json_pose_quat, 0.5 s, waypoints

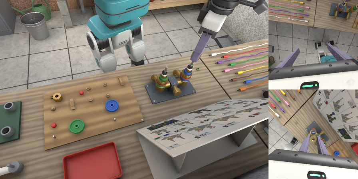R 567 -19 1044, 0 0 -100, 41 -91 0, 31. L 341 228 1179, 0 0 -100, 0 -100 0, 128. Base. Camera 771 -459 1429, -43 36 -83, 57 82 6
{"right": {"position": [0.567, -0.019, 1.044], "rotation": [0.001, -0.978, -0.208, -0.001], "gripper": 0.031}, "left": {"position": [0.341, 0.228, 1.179], "rotation": [0.000, 1.000, 0.000, 0.000], "gripper": 0.128}, "base": [0.000, 0.000, 0.000]}

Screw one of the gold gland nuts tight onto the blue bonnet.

{"right": {"position": [0.567, -0.019, 1.006], "rotation": [0.000, -0.978, -0.208, -0.001], "gripper": 0.000}}
